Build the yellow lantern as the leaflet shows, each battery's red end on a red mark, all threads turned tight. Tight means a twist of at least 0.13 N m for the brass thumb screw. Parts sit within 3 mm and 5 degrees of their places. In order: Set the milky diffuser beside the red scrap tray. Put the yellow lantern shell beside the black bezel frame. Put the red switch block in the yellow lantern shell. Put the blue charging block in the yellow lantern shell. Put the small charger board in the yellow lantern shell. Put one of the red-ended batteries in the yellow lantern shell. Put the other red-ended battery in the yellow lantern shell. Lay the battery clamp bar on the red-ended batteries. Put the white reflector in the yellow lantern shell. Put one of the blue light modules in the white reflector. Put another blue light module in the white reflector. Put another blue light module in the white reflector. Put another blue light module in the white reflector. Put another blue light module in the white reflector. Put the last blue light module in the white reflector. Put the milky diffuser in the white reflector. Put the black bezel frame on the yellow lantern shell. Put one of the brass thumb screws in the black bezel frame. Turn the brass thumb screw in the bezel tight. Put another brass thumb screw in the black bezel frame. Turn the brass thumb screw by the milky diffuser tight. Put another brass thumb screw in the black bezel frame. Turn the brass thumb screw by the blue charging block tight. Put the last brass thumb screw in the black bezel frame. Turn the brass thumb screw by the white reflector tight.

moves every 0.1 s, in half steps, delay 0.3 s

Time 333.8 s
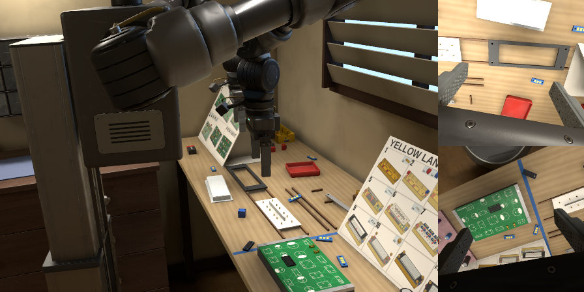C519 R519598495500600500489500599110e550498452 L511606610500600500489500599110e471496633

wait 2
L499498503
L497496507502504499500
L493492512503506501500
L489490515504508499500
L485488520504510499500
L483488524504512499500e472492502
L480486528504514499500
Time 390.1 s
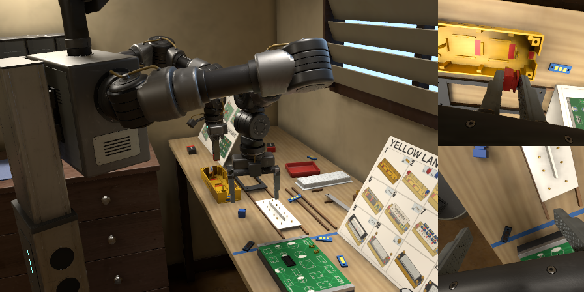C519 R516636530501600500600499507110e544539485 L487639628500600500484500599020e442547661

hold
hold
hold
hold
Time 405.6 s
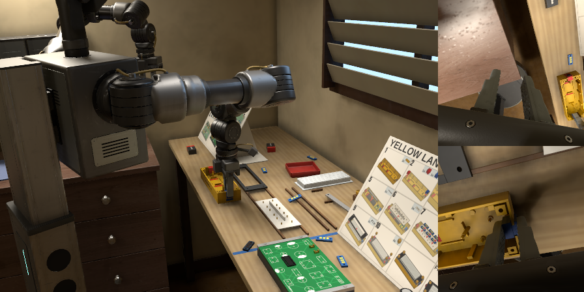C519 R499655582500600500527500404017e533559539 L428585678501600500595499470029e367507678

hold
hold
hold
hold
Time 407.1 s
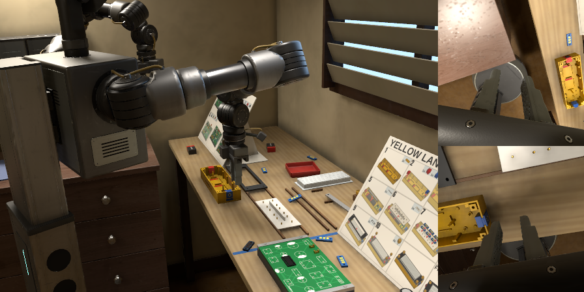C519 R509638563500600501532501405028e540543518 L432585656501600500595500470029e375502675

R564488371499490498500
R564490371499490498500
R567490372499488498503
R565490375500490500500
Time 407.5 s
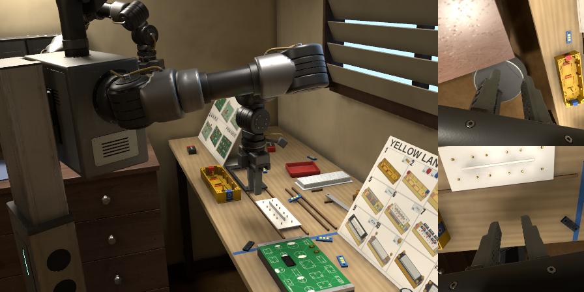C519 R520637542500600500538501407028e544542496 L432585656501600500595499470029e375502675

R557492386498490501500
R549492401498492501500
R538494425499494498500e466504426
R527496450499496498500
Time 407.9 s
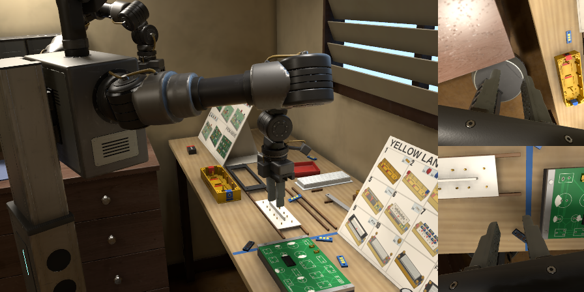C519 R532635518500600501544501410031e540542466 L433585656501600500595499470029e375502676

R514498474
hold
L500500500
hold
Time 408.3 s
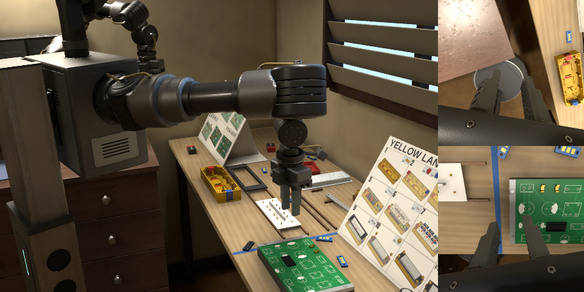C519 R539634504500600500548500412031e533544448 L432585656501600500595499470029e374503675

hold
B500500498
B500500492
B500500483
B500500474
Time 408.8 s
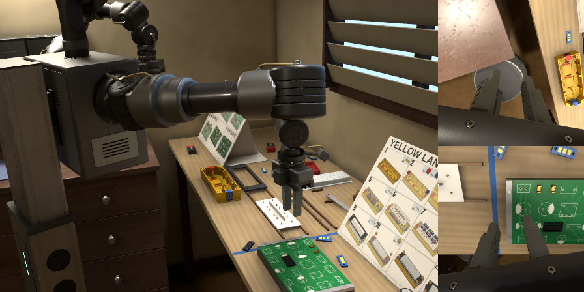C519 R539634504500600500547500412031e533544448 L432585656501600500595499470029e374502675

R501500497 B500500465
B500500457
L502500499 B500500450
R499500498 L502500499 B500500442
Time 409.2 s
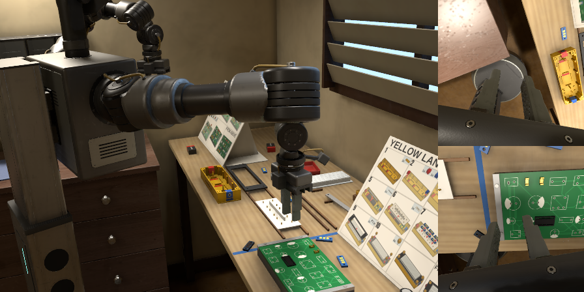C519 R537634497500600500543500410031e529544443 L439585654501600500594499465029e380502676

B499500435
B499500429
L501498497 B499500425
R499500498 B500500421
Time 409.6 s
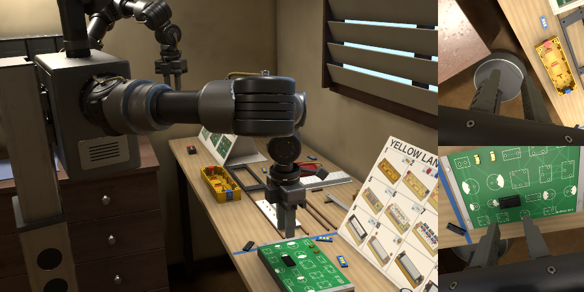C519 R528634473500600500526500404031e510544419 L460585645501600500586499449029e407502677

B499500416
R499500498 B499500415
B499500414
B499500412
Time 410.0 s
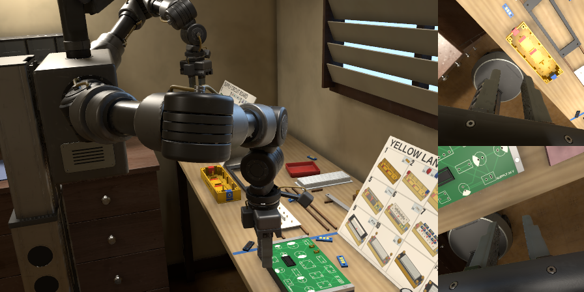C519 R511634445500600500504500400031e481544397 L483585627501600500573499431029e439502670

B499500413
L500500500 B499500414
B499499417
B499499420
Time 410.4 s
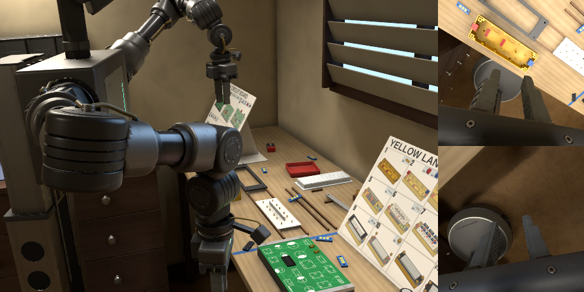C519 R489634422500600500482500402031e454544383 L501585606500600500556499417029e464502660

B499499425
B499499430
B499499436
B500499443
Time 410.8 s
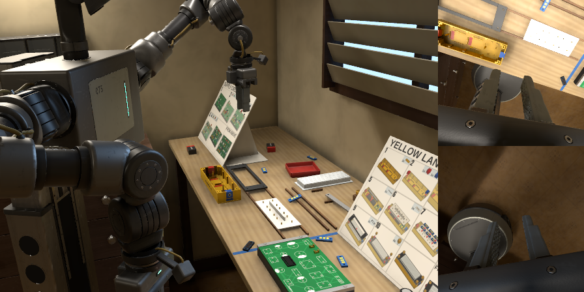C519 R460634403500600500460500408031e417544374 L515585580500600500535499406029e492502640

R503498501 L499500503 B500499450
B499499458
B499499467
B499499474
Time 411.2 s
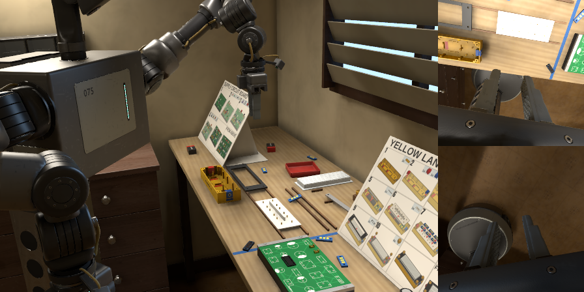C519 R436634394500600500444500417031e386544373 L521585558500600500518499402029e510502620

R501500502 L499500503 B499499483
L499500503
B505499498
B516499500
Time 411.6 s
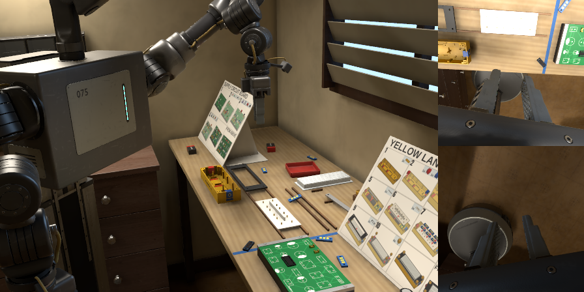C519 R423634391500600500437500423031e369544375 L523585546500600500509499400029e519502607

B528499504
R507504495 B540500511
B550501514
B559501512
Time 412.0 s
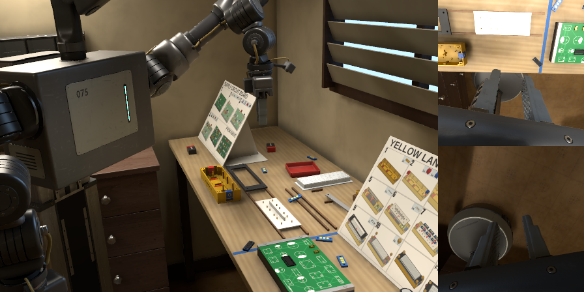C519 R423633388500600499434500425031e369544373 L527585541501600499506499400029e526502601

B564502510
B568502509
B569502508
B568502505
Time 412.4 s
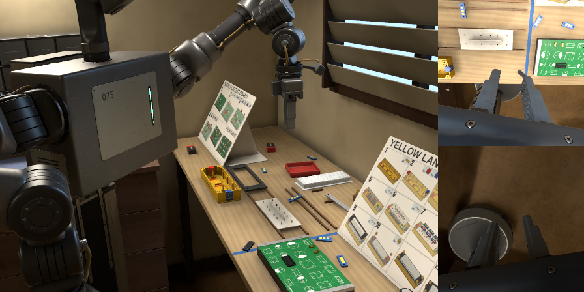C519 R445634376500600500435500424031e391544361 L548585530500600499507499400029e545502590

R500500500 B564503505
B558503503
B549502501
B538502497
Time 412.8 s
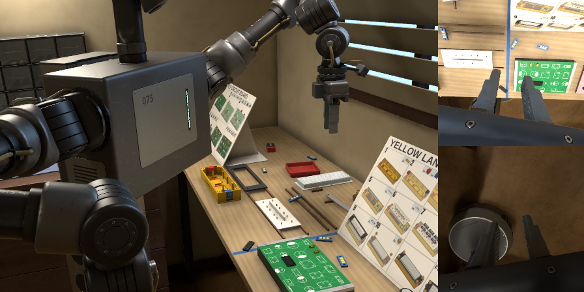C519 R471634361500600500436500423031e416544346 L571585516500600500508500400029e568502578

B527502498
B514502498
B505502500
B500502508
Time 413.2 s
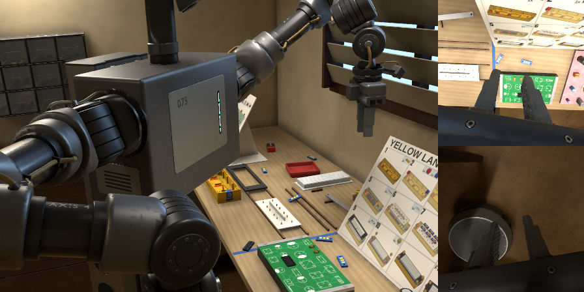C519 R486634353499600500436500423031e432544338 L586585508500600500509500400029e582502570

B499502521
R503500501 L501500502 B499502534
L505502504 B500502545
B500502553
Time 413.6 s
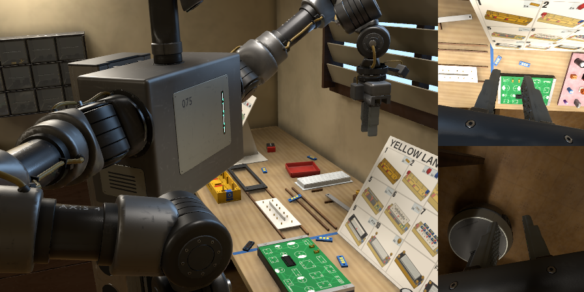C519 R488634353500600500437500422031e433544337 L586585510500600499510499400029e582502570

R502498503 B500502561
B500502569
L497498502 B500502576
B500502580
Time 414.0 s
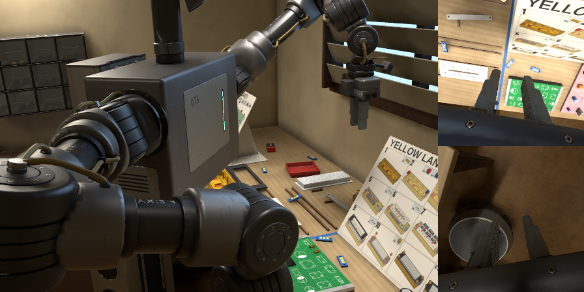C519 R510634359500600500450500413031e460544335 L583585529500600500525499403029e569503589

B499502582
B499502585
R500500500 B499502585
B500502583
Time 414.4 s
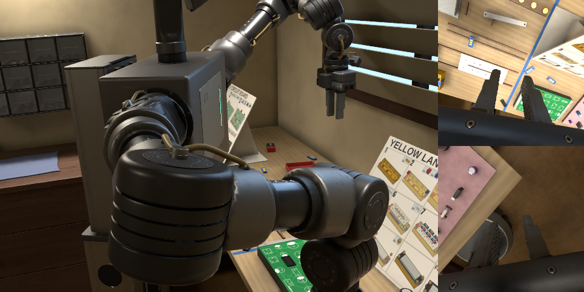C519 R540634374500600500471500404031e496544339 L572585556500600500546499411029e545503611

B499502580
B499502574
B499502569
B499502562
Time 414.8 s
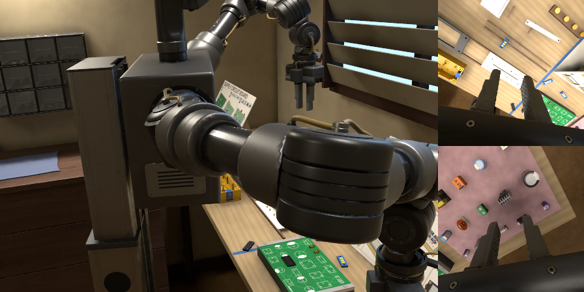C519 R564634393500600500492500400031e524544348 L557585578501600500564499423029e523503625

B498503554
R499500498 L502500499 B498503544
R498500497 B499503534
L501500497 B499503523
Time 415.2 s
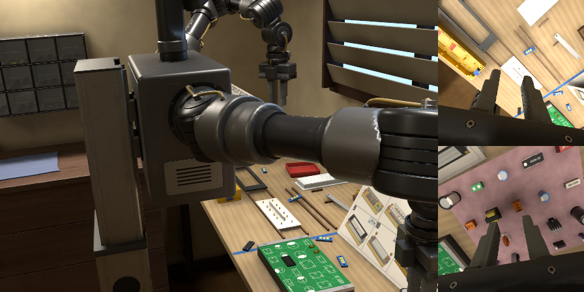C519 R582634415500600500510500401031e553544364 L540585595501600500577499436029e496503635

B499503511
R499500496 L502500496
hold
hold
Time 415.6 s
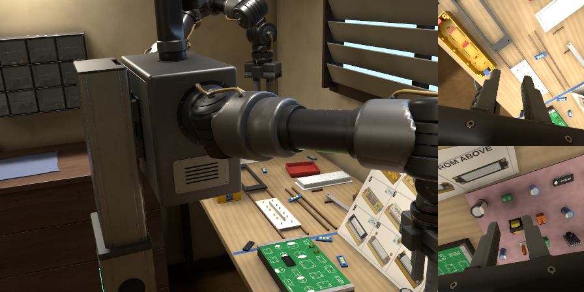C519 R588634426500600500519500402031e566544373 L531585602501600500582499443029e482503637

hold
hold
R518502488503500501500 B500500500
R540504470508500502500
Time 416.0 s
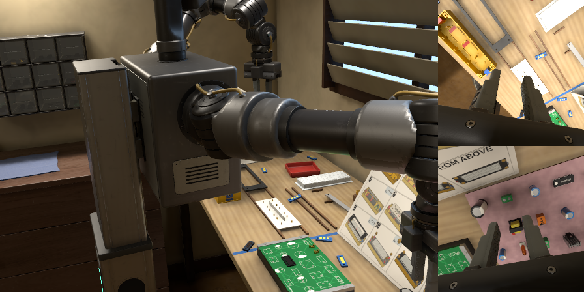C519 R588634425500600500519500402031e566544374 L531585601501600500582499443029e481503637

R570510447517500503500
R590512433522500504500
R606514428522500504500
R612516433522500504500
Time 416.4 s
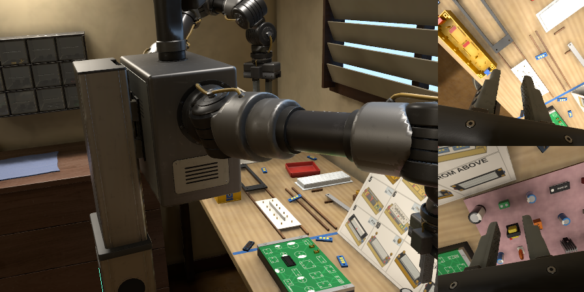C519 R592634422499600503520503402031e564545372 L531585602501600500582499443029e481503637

R621522454521500503500
R626530475518500502500
R615538501514500500500
R593542519510500500500
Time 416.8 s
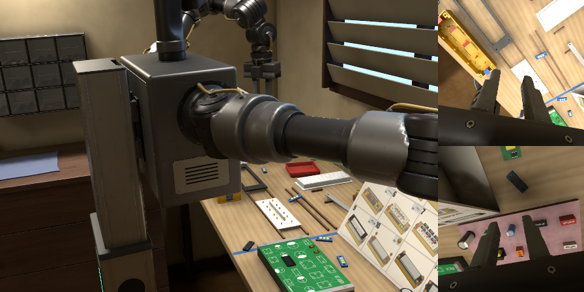C519 R614638408495598519519520404031e565548372 L531585601501600500582499443029e481503637

R560542524
R530538518
R507526510
hold
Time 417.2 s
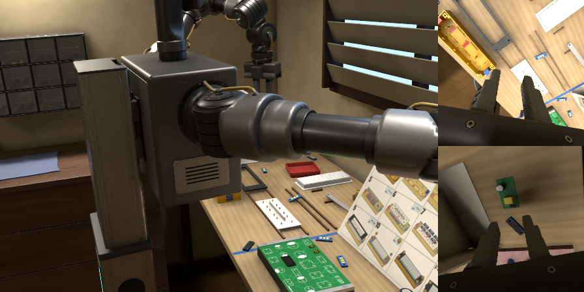C519 R631644409494596527519527406031e576551384 L531585601501600500582499443029e481503637

hold
hold
hold
hold
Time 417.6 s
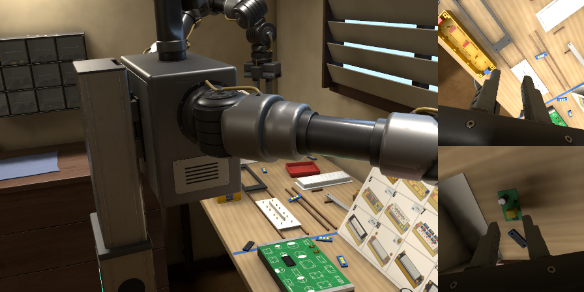C519 R633648411495596527519527406031e579555389 L531585601501600500582499443029e481503637

R499516506
R497534509
R495550513
R496548512
R498538511
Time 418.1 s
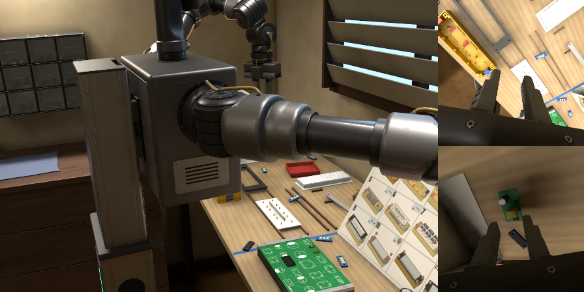C519 R634649411495596527519527406031e579555390 L531585601501600500582499443029e481503637

R498524508
hold
R498504501
R500500500
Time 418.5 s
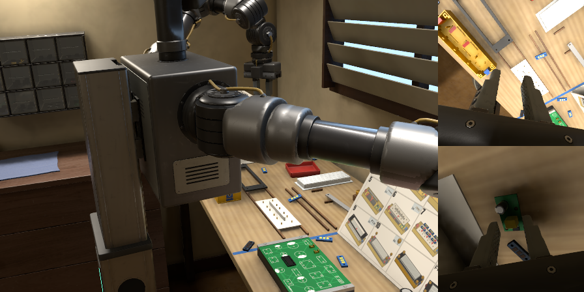C519 R633658414495596527519527406031e580561392 L531585601501600500582499443029e481503637

hold
hold
R500500500500500500469
hold
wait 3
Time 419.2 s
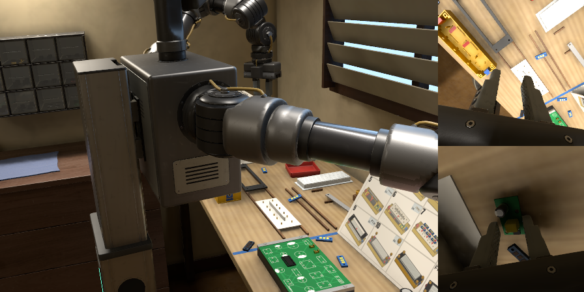C519 R633659414495596527519527406031e580561392 L531585601501600500582499443029e481503637

hold
hold
hold
R500478493
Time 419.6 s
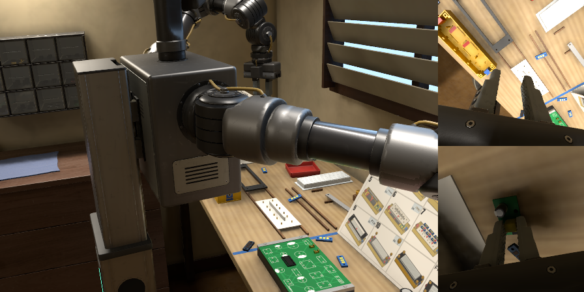C519 R633659414495596527519527406016e580561392 L531585601501600500582499443029e481503637

R501452484
R499424477
R485410471
R451412468497500499500
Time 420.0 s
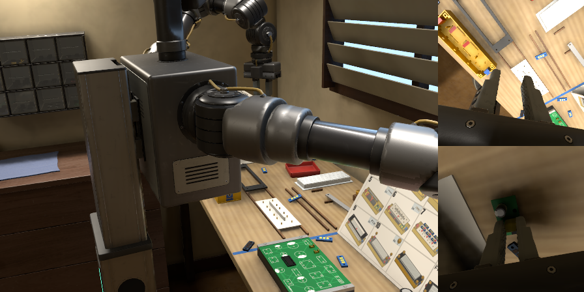C519 R633655413495596527519527406015e580559390 L531585601501600500582499443029e481503637

R412426471493500500500
R382450487490500500500
R369466510488502501500
R370482541488506501500
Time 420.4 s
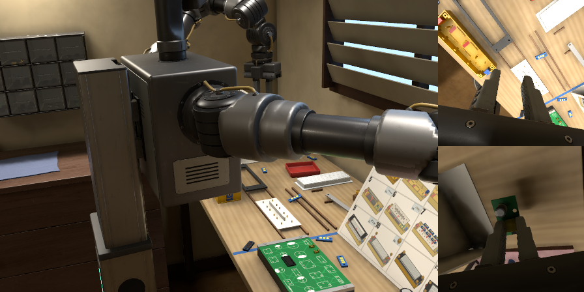C519 R625640407496597525519525405015e571550379 L531585602500600500582499443029e481503637

R377492565486508500500
R387498582486510500500e488496489
R393500595488512501500e516490516
R405502606489512502500e547482540
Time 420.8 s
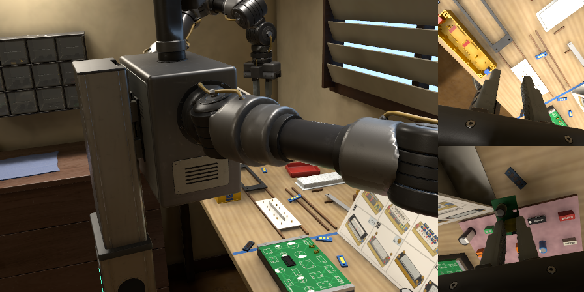C519 R604635411497598518517518403015e559550367 L531585601501600500582499443029e481503637

R417504615491514501500
R433504626493514500500
R445504635494514502500
R457504639497514502500e603480643
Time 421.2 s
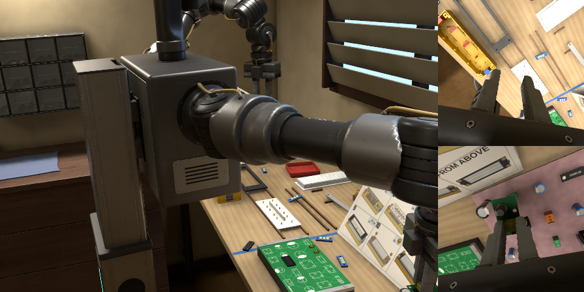C519 R584635431499600509508509401015e564547372 L531585601501600500582499443029e481502637

R464504641497516502500
R468504641497516502500
R469502642496516501500
R472502640497516499500e546492677
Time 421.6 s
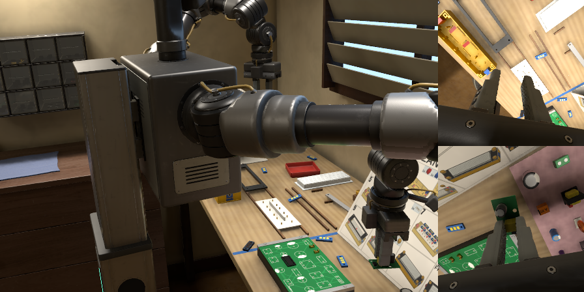C519 R575636456499600505499505400015e583544397 L531585601501600500582499443029e481502637

R472504640497516499500e532494670
R472504640497516499500e517496666
R472502640497516499500e501502664
R480504640497516499500e491504649
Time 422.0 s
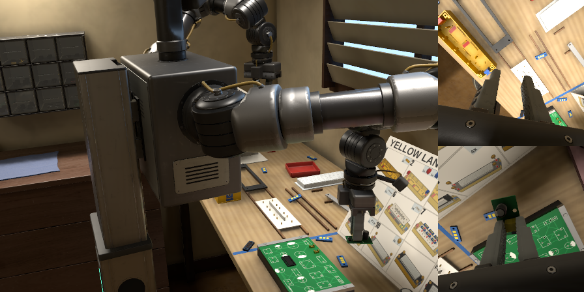C519 R570637482499600503488503401015e593543430 L531585601501600500582499443029e481503637

R485506641498514501500e480504640
R496506643500514500500e473508630
R507506641499514498500
R518506640499514498500
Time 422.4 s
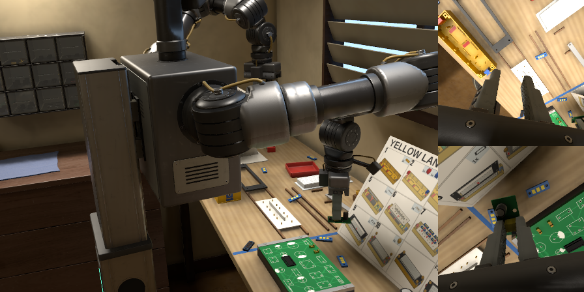C519 R566637505500600501479501402015e593543453 L531585601501600500582499443029e481503637

R526508637502512499500
R531508627502510499500
R532506607502508499500
R525504580502506499500
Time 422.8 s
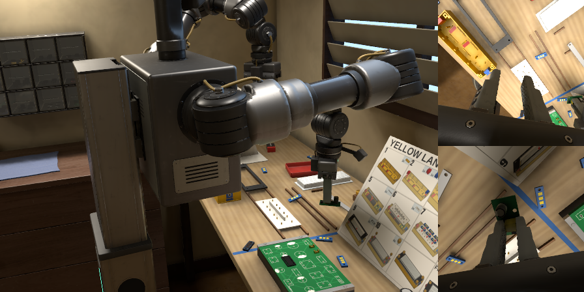C519 R568639532499600499471499404015e587545477 L531585601501600500582499443029e481502637

R519502552
R514502527
hold
R503500501
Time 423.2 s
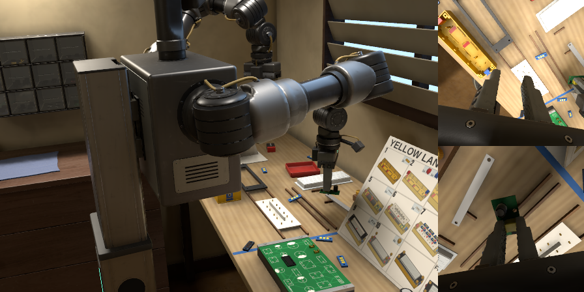C519 R573640552499600500466500406015e577548495 L531585602501600500582499443029e481502637

hold
hold
B499500503
B496500512
B492500526
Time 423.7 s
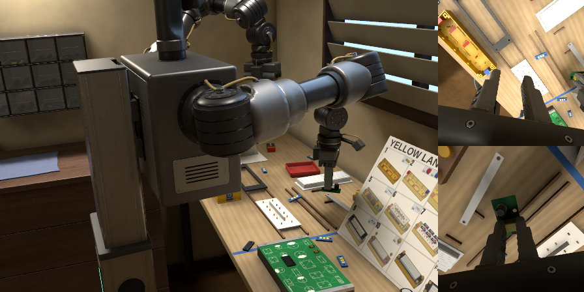C519 R573640553500600500466500406015e576548496 L531585601501600500582499443029e481502637

R496498501 B487500540
R494498502 L492498503 B482499553
R494498502 B479499564
R496498501 B477498573
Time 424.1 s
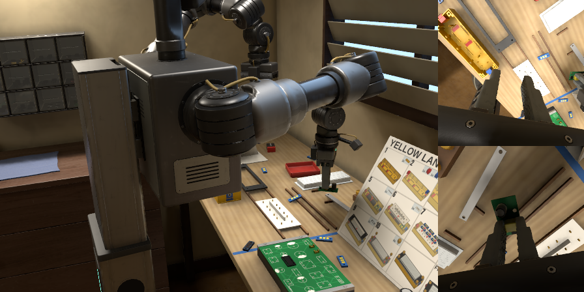C519 R569640557499600500470500405015e573548502 L525585603500600500585500447029e470502637

B475498578
R500500500 L499500498 B473498580
B473498580
B474498580
